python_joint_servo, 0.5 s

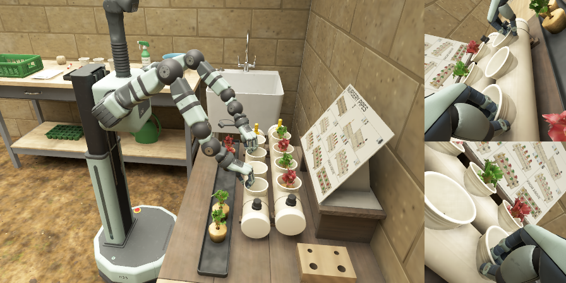R joints 129 -2 -20 102 -15 23 5, 612 -304 119, 24 -3 -97, 96 -12 24, 0, tips 13 31 104, 17 43 105, 3 41 103, -10 42 102. L joints 119 -12 15 74 -18 -3 -31, 613 -69 116, 15 -12 -98, -60 78 -18, 0, tips 13 -33 105, 18 -45 106, 4 -42 104, -10 -43 102. Torso joints 708. Base. Camera 593 -1178 796, -11 86 -50, 99 13 0
right.servo_j([2.247, -0.031, -0.357, 1.772, -0.266, 0.404, 0.080])
right.gripper.move(0.000)
right.move_thumb(0.013, 0.031, 0.104)
right.move_index(0.017, 0.043, 0.105)
right.move_middle(0.003, 0.041, 0.103)
right.move_ring(-0.010, 0.042, 0.102)
left.servo_j([2.083, -0.204, 0.256, 1.298, -0.313, -0.057, -0.534])
left.gripper.move(0.000)
left.move_thumb(0.013, -0.033, 0.105)
left.move_index(0.018, -0.045, 0.106)
left.move_middle(0.004, -0.042, 0.104)
left.move_ring(-0.010, -0.043, 0.102)
torso.move(0.708)
base.move(0.000, 0.000, 0.000)

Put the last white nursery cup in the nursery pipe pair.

right.servo_j([2.257, -0.032, -0.359, 1.774, -0.268, 0.395, 0.080])
right.move_thumb(0.013, 0.030, 0.104)
right.move_index(0.017, 0.044, 0.105)
right.move_middle(0.004, 0.041, 0.103)
right.move_ring(-0.010, 0.043, 0.102)
left.servo_j([2.096, -0.202, 0.258, 1.306, -0.313, -0.061, -0.531])
left.move_thumb(0.013, -0.032, 0.105)
left.move_index(0.018, -0.046, 0.106)
left.move_middle(0.004, -0.043, 0.104)
left.move_ring(-0.010, -0.044, 0.102)
